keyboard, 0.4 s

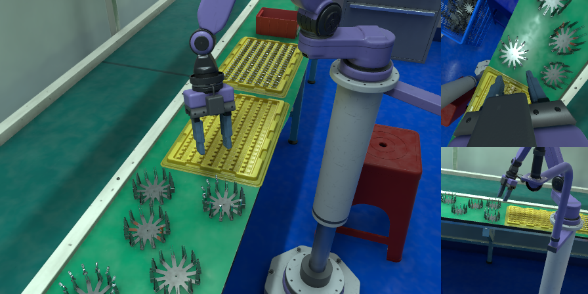R -15 544 687, 9 95 -29, -93 -2 -36, 49. Camera 673, 0 62 78, 100 0 0

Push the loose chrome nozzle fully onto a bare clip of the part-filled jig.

> r9 s1 z44
